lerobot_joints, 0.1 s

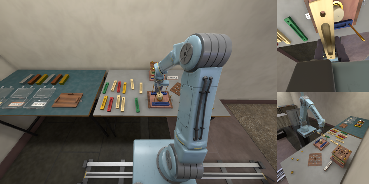R joints 0 26 7 112 -18 50 -3, 515 40 179, -1 0 -100, -1 -100 0, 27. Torso joints 507. Base. Camera 18 184 712, 66 0 -75, 0 -100 0
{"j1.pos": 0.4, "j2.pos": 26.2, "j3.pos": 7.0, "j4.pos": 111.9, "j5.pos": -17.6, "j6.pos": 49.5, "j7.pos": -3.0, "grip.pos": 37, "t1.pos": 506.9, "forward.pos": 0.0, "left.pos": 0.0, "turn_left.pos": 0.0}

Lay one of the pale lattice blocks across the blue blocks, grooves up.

{"j1.pos": 0.3, "j2.pos": 27.1, "j3.pos": 7.8, "j4.pos": 110.0, "j5.pos": -16.2, "j6.pos": 48.7, "j7.pos": -2.9, "grip.pos": 24, "t1.pos": 506.9, "forward.pos": 0.0, "left.pos": -0.1, "turn_left.pos": 0.0}
